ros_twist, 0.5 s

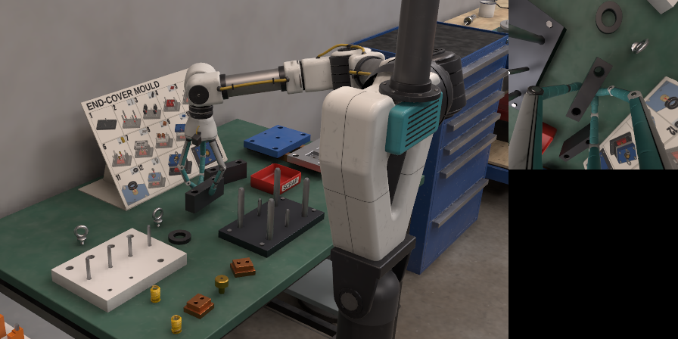R 653 -305 917, 1 0 -100, 100 7 1, 17, tips 0 -31 198, 5 5 196, -3 5 197. Base. Camera -440 925 1735, 54 -73 -42, -79 -61 3

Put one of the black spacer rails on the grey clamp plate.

twist: {linear: {x: -0.023, y: -0.013, z: 0.176}, angular: {x: 0.00, y: 0.01, z: 0.24}}
gripper: {position: 0.026}
thumb: {thumb_x: 0.000, thumb_y: 0.000, thumb_z: 0.000}
index: {index_x: 0.007, index_y: 0.000, index_z: 0.004}
middle: {middle_x: -0.006, middle_y: -0.004, middle_z: 0.004}
cmd_vel: {linear: {x: 0.000, y: 0.000}, angular: {z: 0.000}}
